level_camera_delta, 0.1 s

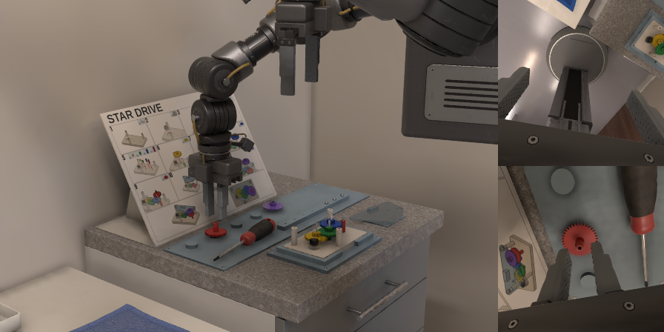R -72 536 1460, 0 100 0, 78 0 -62, 24. L 79 199 1130, 0 100 0, 37 0 93, 110. Camera 593, 0 29 96, 100 0 0

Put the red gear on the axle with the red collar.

R499501500500500501500 L501500500
